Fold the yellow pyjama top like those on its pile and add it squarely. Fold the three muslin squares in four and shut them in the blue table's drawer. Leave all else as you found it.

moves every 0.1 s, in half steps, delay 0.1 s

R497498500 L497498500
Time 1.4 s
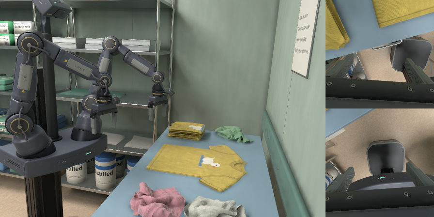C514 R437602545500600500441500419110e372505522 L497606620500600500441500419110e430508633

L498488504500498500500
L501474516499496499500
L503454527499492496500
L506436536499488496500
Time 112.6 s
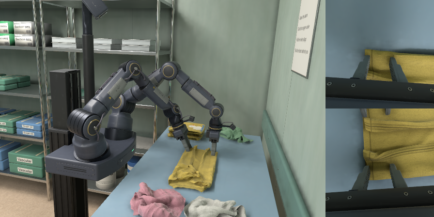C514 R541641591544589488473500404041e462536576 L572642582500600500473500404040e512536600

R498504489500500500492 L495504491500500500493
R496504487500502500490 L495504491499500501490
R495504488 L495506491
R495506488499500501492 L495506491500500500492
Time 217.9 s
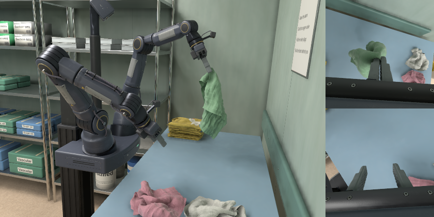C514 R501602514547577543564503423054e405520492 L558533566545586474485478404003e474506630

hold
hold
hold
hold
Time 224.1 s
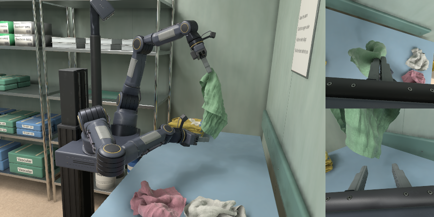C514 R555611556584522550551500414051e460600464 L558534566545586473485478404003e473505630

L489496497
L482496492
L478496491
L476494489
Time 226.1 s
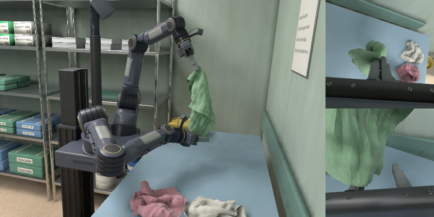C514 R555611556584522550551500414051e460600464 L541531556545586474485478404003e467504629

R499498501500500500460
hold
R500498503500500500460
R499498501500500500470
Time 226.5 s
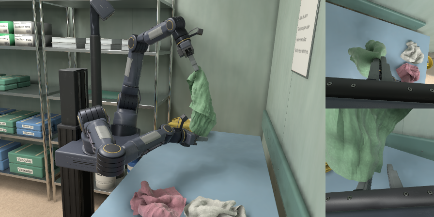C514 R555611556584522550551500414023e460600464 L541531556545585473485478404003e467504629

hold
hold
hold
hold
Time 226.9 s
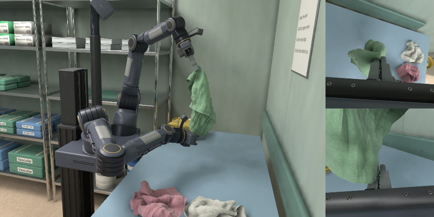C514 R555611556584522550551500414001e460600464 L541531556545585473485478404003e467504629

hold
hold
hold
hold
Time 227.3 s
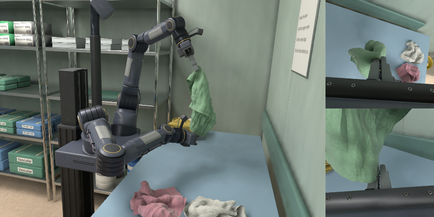C514 R555611556584522550551500414001e460600464 L541531556545585473485478404003e467504629

hold
L509506513500502500500
L524512526500506500500
L541522541501510501500
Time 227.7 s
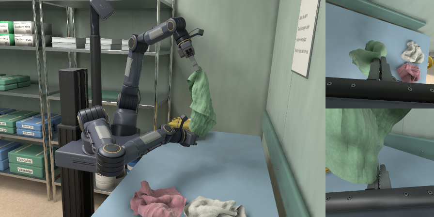C514 R555611556584522550551500414001e460600464 L543532558544586473484478404003e467504630

L550528549501512501500
L552534550501514501500
L550536549501514499500
L548538549501512499500
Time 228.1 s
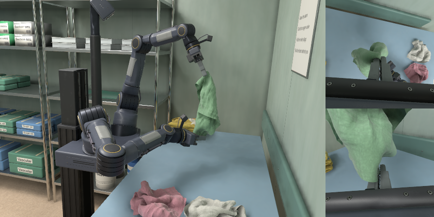C514 R555611556584522550551500414001e460600464 L554539568540586470475479405003e471505635

L545540548501514501500
L541544547501514501500
L537546542501514499500
L531548542501514499500
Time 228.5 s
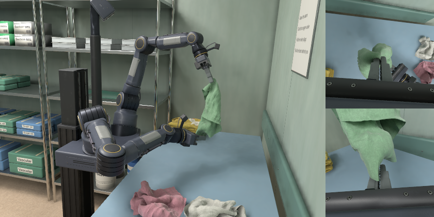C514 R555611556584522550551500414001e460600464 L564548578537587467466480408003e475506638

L527548541500518500500
L525550539499520499500
L527554538497522497500
L523558536497522497500
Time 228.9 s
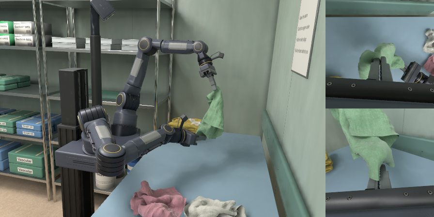C514 R555611556584522550551500414001e460600464 L570559586533586462453480414003e479507642

L520560533499522499500
L520566533499522499500
R499500501 L520566530497522497500
L519568532497524497500
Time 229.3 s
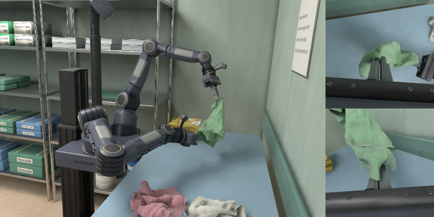C514 R555611556584522550551500414001e460600464 L575573593527585456439479423003e485510645

L517572530497524497500
R499498501 L513574526497522497500
L510572523499522499500
L509562519499518499500
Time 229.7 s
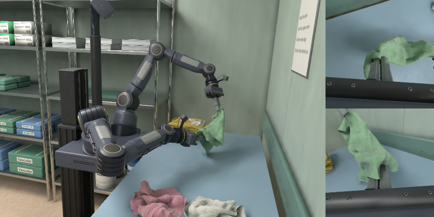C514 R555611556584522550551500414001e460600464 L579592600519584449425479437003e496516648

L505544512499512499500e527518497
L498522507
hold
hold
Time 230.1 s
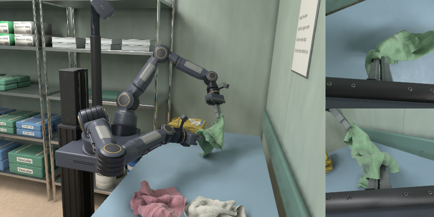C514 R555611556584522550551500414001e460600464 L580598601516584448421479442003e499518648

hold
L500498500500502500500
hold
L499498501500500500540
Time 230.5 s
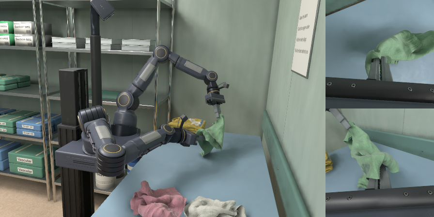C514 R555611556584522550551500414001e460600464 L580598601516584448421479442003e499518647

L497498503500500500540
L497498500500500500540
L497498500500500500540
L497498500500500500532
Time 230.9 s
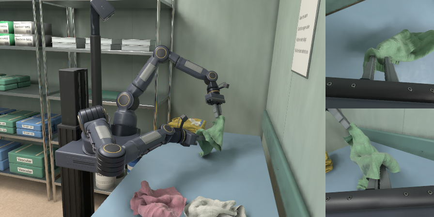C514 R555611556584522550551500414001e460600464 L580598601516584448421479442025e500518648

L499498501
hold
hold
hold
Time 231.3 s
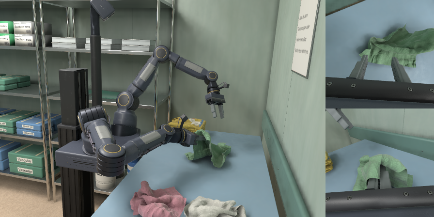C514 R555611556584522550551500414001e460600464 L580598601516584448421479442050e500518647

hold
hold
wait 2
L499498499
hold
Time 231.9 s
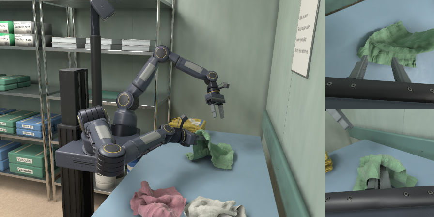C514 R555611556584522550551500414001e460600464 L580598601516584448421479442050e500518647

L497500500
hold
hold
R494498500 L502498493501496501500
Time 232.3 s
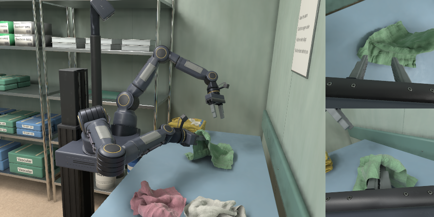C514 R555611556584522550551500414001e460600464 L580598601516584448421479442050e500518647

R489496497499500501500 L508498482503490503497
R485494492497498503500e490460490 L514500471504484507500
R481494491496498504500e488454490 L520504463507480510500
R479494492497498506500 L520506457507476510497
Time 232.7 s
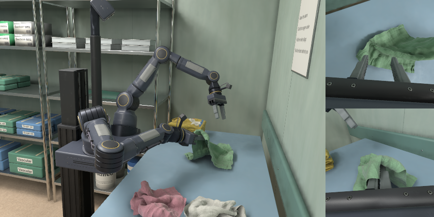C514 R553610555583524550552499415001e459596463 L583598597517586451428477435047e501519644

R481494491497498506500 L517506457507476510495
R478494491497498506500 L517510457508476512500
R478494491497498506500 L516510458507476513500
R481494491497498506500 L512510457505476512500
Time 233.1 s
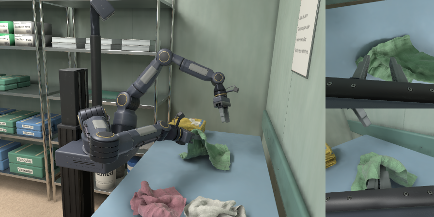C514 R548609553581529551553500415001e455587461 L587600587517590459443475422042e505521633

R482494492497498506500 L510512458507476510496
R481496491497498506500 L507512461507476510500
R481498491497498506500 L504514461507476510500
R482498492496498504500 L503514462507476510500
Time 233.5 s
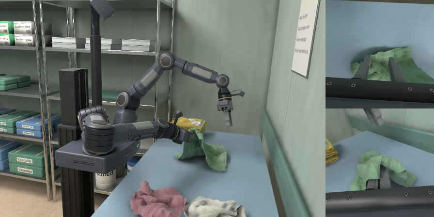C514 R544608551579534551554500416001e451578460 L590603578516593467460475412038e508526622

R482498492496498504500 L502514460507476510497
R483498491498498504500 L500516462505474509500
R483498491498498504500 L499518463504474507500
R483498491496498504500 L497520462505474506500
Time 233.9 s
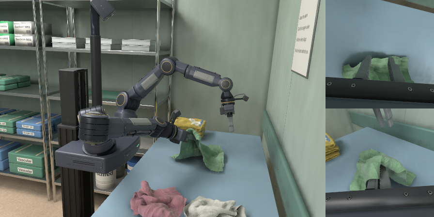C514 R541608548577537551555500417001e447570460 L590607569515595474480477405035e510531612

R483500494496498504500 L496520463504474504500
R485500492497498506500 L494522462504474504500
R485500492498498504500 L494524462504474504497
R485498492497498503500 L492526461505474506500
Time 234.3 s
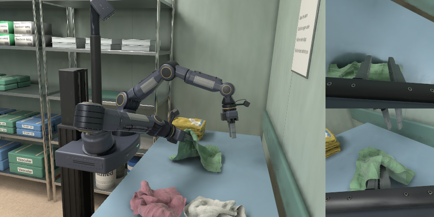C514 R538608546575541551556500417001e443562461 L590612560515597481500480402035e511536603

R485500492496498504500 L490530460505474506500
R485500492497498506500 L489532461504474504500
R486500494497498506500 L486534461504474504500
R486498494 L487532463504474504500
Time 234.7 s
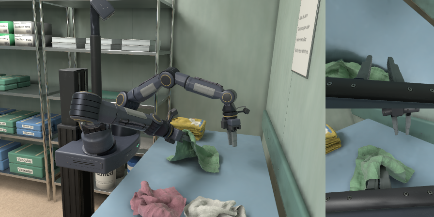C514 R535609544573545551557500418001e440554463 L588619551514598487520485403032e511544594

R486498494497498503500 L485536460505474506500
R485500492497498506500 L482538460505474506500
R486500494497498506500 L479538462504474504500
R490498495497498503500 L481530471503478503500
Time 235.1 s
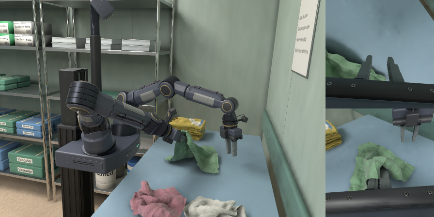C514 R532609542571548551559500419001e437546466 L585627542512599494539490409032e512555586

R492500497497498503500 L485524478503484503500
L493512490501492501500
L496504498
hold
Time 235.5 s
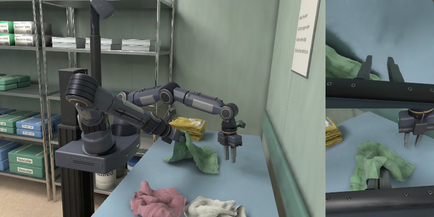C514 R531609541570550551559500419001e436541469 L583632537510599497549492413032e512562583

L497498503500500500500
R499498501
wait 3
L498498504
L500496506
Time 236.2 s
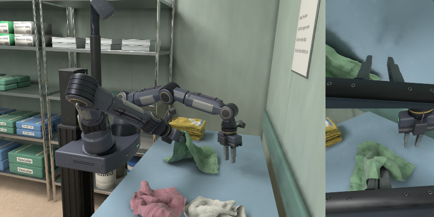C514 R531609541570550551559500419001e436541469 L583632537510599497549493413032e512562582

hold
hold
hold
L489500497500494500500
L478502491499488501500
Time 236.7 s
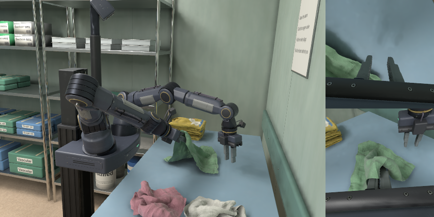C514 R531609541570550551559500419001e436541469 L583631538510599497549493413032e511562582

R497498503 L465502483498480504500
L458504479500476506500
L453506476500474506500
L453506476500474506500
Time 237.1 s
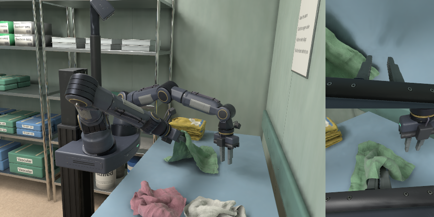C514 R531609541570550551559500419001e436541469 L577632534508600498560494420032e508561580

L456502476498474504500
L457504477498474504500
L464502482498478504500
L474502489500486503500
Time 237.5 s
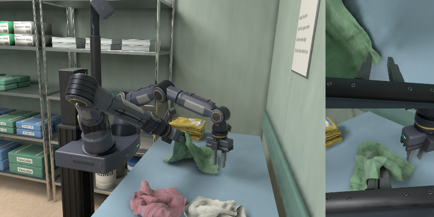C514 R531609541570550551559500419001e436541469 L567634528505600499575495434032e503559576

L485500495500492503500
hold
L500498503500500500500
hold
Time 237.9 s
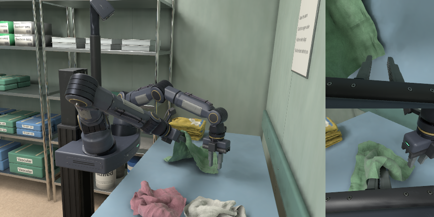C514 R531609541570550551559500419001e436541469 L564634526503600499580497440032e502559575

hold
L497504503
L498510504
L500516503500500503500
L501520504
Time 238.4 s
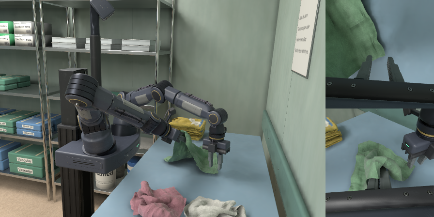C514 R531609541570550551559500419001e436541469 L564636526503600499579497439032e503560575

L500522506500502503500
L500520506501502501500
L500516503501500501500
L500512503501500501500
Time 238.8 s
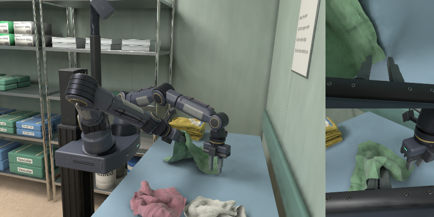C514 R531609541570550551559500419001e436541469 L564640526501600500579499439032e504563575

hold
hold
hold
L497500503
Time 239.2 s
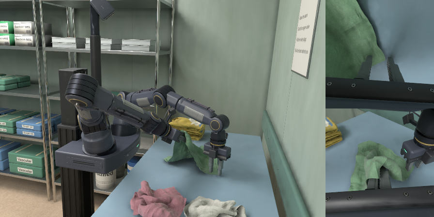C514 R531609541570550551559500419001e436541469 L564642526500600500579500439032e505565575

L497502503
L499504501
L500504503
L498504504
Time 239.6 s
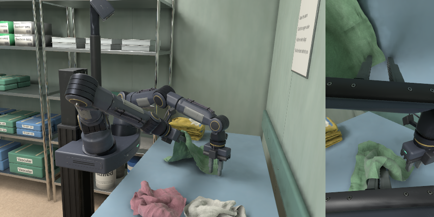C514 R531609541570550551559500419001e436541469 L564643526500600500579500439032e505565574

L498506504
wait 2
L498506504500500500492
L495506507
L491506508500500500484
L490504510
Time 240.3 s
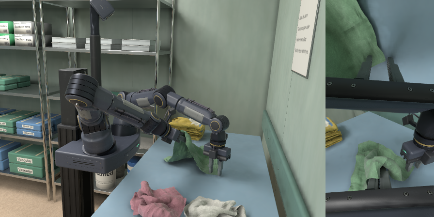C514 R531609541570550551559500419001e436541469 L564643526500600500579500439032e505565575

L491504508500500500490
L491504508
L491504508500500500495
L491504508
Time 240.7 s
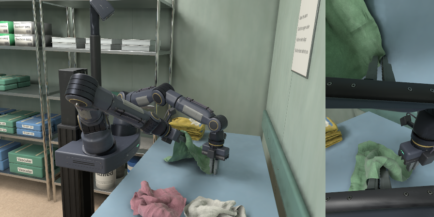C514 R531609541570550551559500419001e436541469 L562643528500600500579500439003e503561575

hold
hold
L497504506
hold
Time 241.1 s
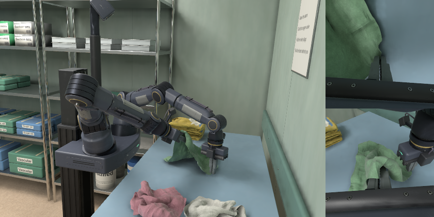C514 R531609541570550551559500419001e436541469 L562643528500600500579500439002e503561574

hold
L497506503
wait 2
R490494495496498501500 L498494513497498500500
R478488488491496505500 L499482523494496500500
R467482482487492507500 L502464534493494498500
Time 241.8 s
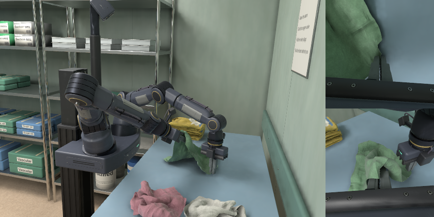C514 R530609540569551551560499420001e435539471 L562642529500600499579500439002e502559575

R460476474483490508500 L503452541492494500500
R456474470481490509500e464414596 L503448544490494501500
R456474473481490512500e461436585 L500448544489492500500
R456476473481490512500e463454575 L498446542490492498500
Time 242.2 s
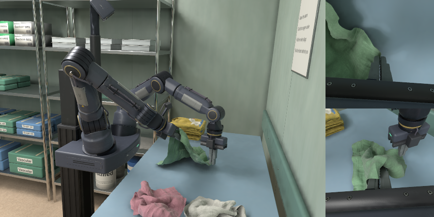C514 R522604534563560549565493424001e427519490 L562634537500600493582496443002e501547581

R458476476483490511500e468464571 L494448541492492500500
R461474479481488509500e473468568 L493448539490492501500
R464472482480488511500 L493448539490492501500
R468472489481490512500 L490450536492492500500
